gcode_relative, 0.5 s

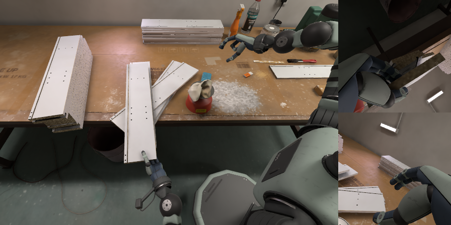R 504 -216 1043, 48 35 -81, 84 -45 30, 54, tips 12 6 105, 20 72 105, 6 73 106, -9 33 56. L 488 267 853, 87 -21 44, -37 32 87, 12, tips 13 -28 103, 18 -50 105, 4 -56 105, -10 -57 101. Camera 271 369 1428, 40 -43 -81, -72 -69 2

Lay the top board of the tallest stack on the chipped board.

T1 G91 G1 X0.0 Y0.0 Z0.0 A0.0 B0.0 C0.0 S54.2
T2 G91 G1 X-4.6 Y-3.0 Z-4.6 A0.0 B0.0 C0.0 S0.0
